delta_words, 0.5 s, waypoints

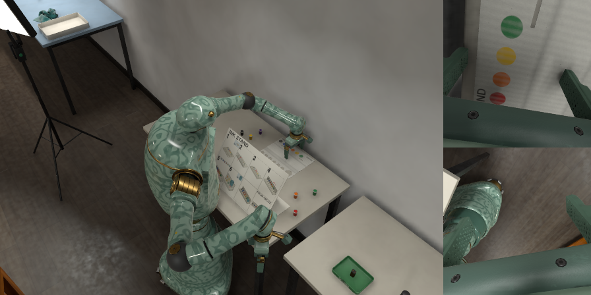R 99 1219 712, 0 100 0, -10 0 -100, 110. L 357 1528 1528, 2 100 -1, -79 1 -62, 110. Base. Camera 1541, -2 70 72, 100 3 0

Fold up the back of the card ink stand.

R right 2 away 1 tipaway 0 L left 30 down 3 away 15 tipaway 1 tipright 2 open 1 B500500500
